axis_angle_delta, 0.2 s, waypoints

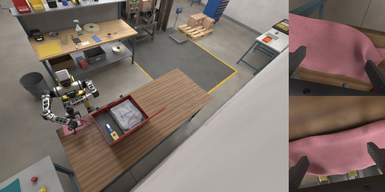R 506 -65 62, -26 -1 -97, 4 -100 0, 108. L 410 -55 69, 26 2 -97, -8 100 -1, 110. Base. Camera 1281 107 1512, -45 39 -80, 51 85 13

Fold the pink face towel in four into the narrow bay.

right position: 0.0 0.0 0.0
left position: 0.4 -1.4 -0.7; rotation: 0.26 -0.10 -0.96 1.8
base: 0.0 0.0 0.0
